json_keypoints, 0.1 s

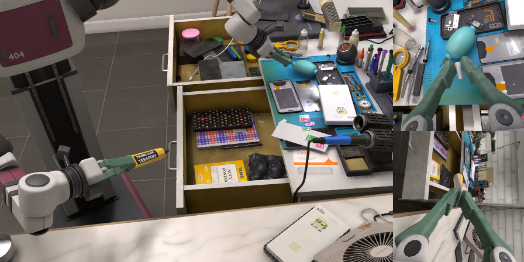R 456 78 284, -24 91 -35, 38 42 83, 3. L 205 711 195, 25 69 -68, 94 -34 0, 11. Camera 1134 -56 963, -68 31 -67, 48 88 -7
{"right": {"points": [485.5, -30.7, 325.6, 452.1, 73.3, 274.8, 460.8, 82.8, 293.6]}, "left": {"points": [175.2, 628.4, 276.9, 219.8, 705.8, 195.2, 190.8, 716.3, 195.2]}}

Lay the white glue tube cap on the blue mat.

{"right": {"points": [485.3, -30.1, 325.7, 452.4, 74.6, 276.1, 460.1, 82.9, 292.6]}, "left": {"points": [180.7, 636.6, 253.5, 220.6, 715.7, 172.0, 201.6, 722.7, 172.0]}}
